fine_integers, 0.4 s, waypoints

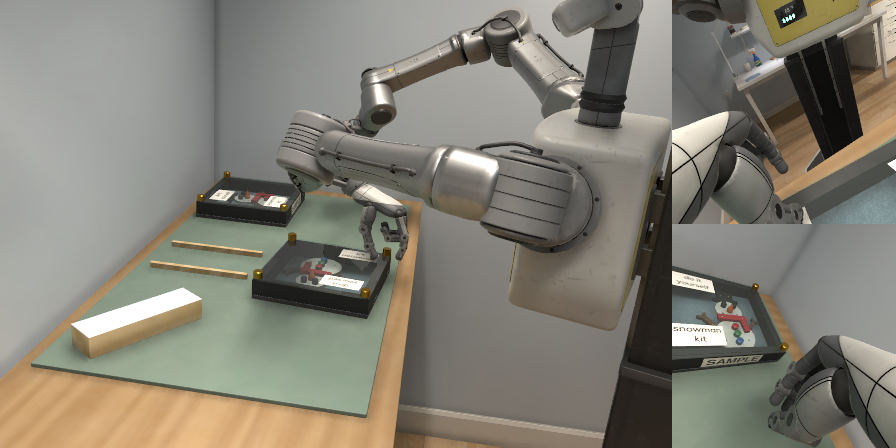R 700 -416 120, 0 0 -100, 89 -46 0, 5, tips 17 40 134, 25 61 135, 7 62 136, -11 43 72. L 438 -136 73, -21 17 -96, 96 23 -17, 22, tips 14 -24 134, 17 -78 135, 7 -47 80, -11 -44 72. Base. Camera -94 1113 635, 43 -83 -35, -87 -48 6
70026,-41612,11985,-26840,-16286,6,535,1677,3990,13438,2540,6125,13547,721,6166,13578,-1069,4308,7174,43785,-13618,7272,-18021,-22338,4,2191,1426,-2410,13364,1677,-7780,13505,652,-4663,8048,-1080,-4381,7156,0,0,0

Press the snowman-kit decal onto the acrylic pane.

70021,-41616,11969,-26839,-16285,4,548,1719,3992,13440,2541,6139,13551,690,6160,13585,-1068,4308,7183,46108,-12976,6975,-18030,-22337,-7,2312,1419,-2275,13376,1662,-7814,13508,643,-4659,8058,-1080,-4391,7180,-1,-1,4
